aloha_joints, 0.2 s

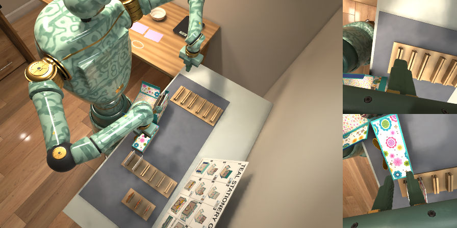R joints 93 38 -93 114 -125 104 133, 412 -140 977, -4 1 -100, 100 0 -4, 23. L joints 118 63 -119 124 120 -92 -4, 389 283 996, -1 0 -100, 100 0 -1, 0. Torso joints 343. Base. Camera 667 -402 1875, -20 41 -89, 83 55 7
[2.064, 1.096, -2.081, 2.173, 2.097, -1.598, -0.066, 0.00, 1.631, 0.671, -1.631, 1.997, -2.180, 1.823, 2.322, 0.21, 0.343, 0.000, 0.000, 0.000]

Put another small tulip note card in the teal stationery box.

[2.064, 1.095, -2.081, 2.172, 2.097, -1.598, -0.065, 0.00, 1.633, 0.785, -1.657, 1.958, -2.176, 1.794, 2.185, 0.21, 0.343, 0.000, 0.000, 0.000]
